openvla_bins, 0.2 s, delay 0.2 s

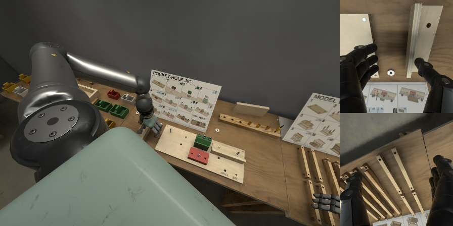R 632 383 478, 0 61 80, -75 -53 40, 126, tips 0 -75 145, 23 74 147, 0 74 147, -23 74 147. L -112 96 752, 0 60 80, -90 -35 26, 69, tips 0 44 145, 23 -43 147, 0 -42 147, -23 -42 147. Base. Head 42 53. Camera 735, 0 -61 -80

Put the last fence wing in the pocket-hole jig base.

127 128 128 128 128 128 255 128 128 128 128 128 128 128 128 128 128 128 128 114 128 135 128 128 127 141 128 128 128 128 128 128 128 128 128 128 128 128 128 128 128 128 128
